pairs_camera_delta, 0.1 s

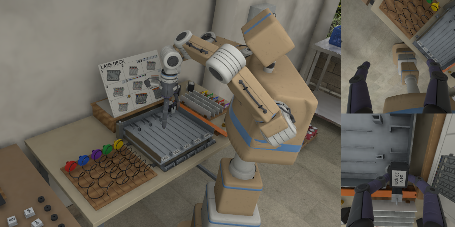R 0 -63 1940, -9 83 55, -68 -46 58, 34, tips 0 -24 144, 0 27 145. L -21 1 1225, -9 83 55, 3 -55 84, 126, tips 0 75 146, 0 -74 147. Base. Camera 1105, 9 -83 -55

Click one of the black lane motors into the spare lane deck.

R: position x=+0 y=-4 z=+0 rotation rx=-0.1 ry=+0.1 rz=-0.1 grip=-15 thumb thumb_x=+0 thumb_y=+36 thumb_z=-18 index index_x=+0 index_y=-51 index_z=-30 | L: position x=-1 y=-2 z=+2 rotation rx=-0.1 ry=+0.0 rz=+0.0 | base forward=+0 left=+0 turn_left=+0.0
